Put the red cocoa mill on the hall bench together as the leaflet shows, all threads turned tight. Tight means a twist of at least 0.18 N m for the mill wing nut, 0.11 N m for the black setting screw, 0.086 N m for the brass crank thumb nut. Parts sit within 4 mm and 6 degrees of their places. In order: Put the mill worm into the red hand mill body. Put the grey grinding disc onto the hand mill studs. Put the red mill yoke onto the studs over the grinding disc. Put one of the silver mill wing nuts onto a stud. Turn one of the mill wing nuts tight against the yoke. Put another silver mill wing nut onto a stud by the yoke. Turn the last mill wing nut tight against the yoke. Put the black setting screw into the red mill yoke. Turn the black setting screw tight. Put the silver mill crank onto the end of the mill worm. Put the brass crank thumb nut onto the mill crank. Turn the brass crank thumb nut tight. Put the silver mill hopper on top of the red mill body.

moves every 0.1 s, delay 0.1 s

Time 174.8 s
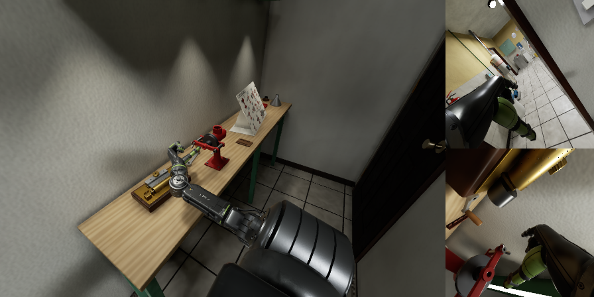C534 R461604416545476586414513549072t515488623i516606624m506543574r490540565l478540558e522618323 L346562221459588523576547455072t515513623i515394624m506457574r490460566l478461559e403578141 E440534

R503497499489503490500
R502497499490503490500l501499501
R502498499490503490500
R502498499490503490500
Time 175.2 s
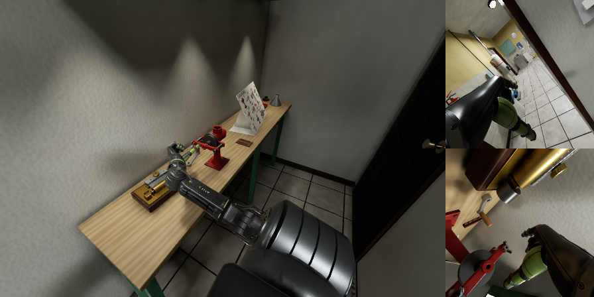C534 R461603416546482587419531549072t515488623i516606624m506543574r490540566l478539559e521617325 L346562221459588524576547455072t515513623i515394624m506457574r490460566l478461559e403578141 E440534

R502497499490503490500
R503498499490503490500
R503498500489503491500
R503497500489503491500
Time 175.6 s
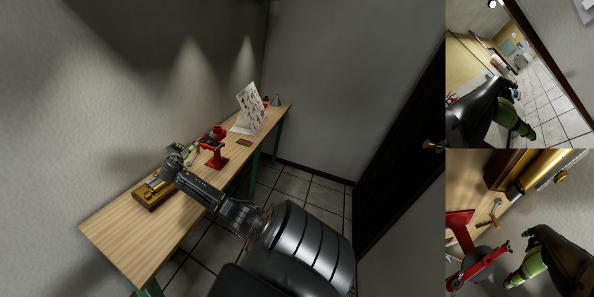C534 R462603416548489587427551546072t515488623i516606624m506543574r490540566l479539560e518615328 L346562221459588523576547455072t515513623i515394624m506457574r490460566l478461559e403578141 E440534

R503497500490503490500
R502498500490504490500
R503498500490504490500
R503497501491503491500
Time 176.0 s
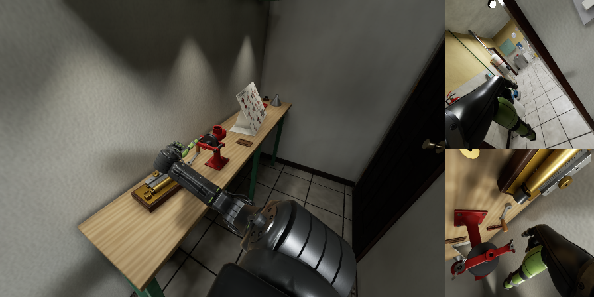C534 R463603416552496586440569539072t515488623i516606624m506543574r490540566l479539560e511610332 L346562221459588523576547455072t515513623i515394624m506457574r490460566l478461559e403578141 E440534

R505498505494502495500
R507498507497501498500
R506499505
hold
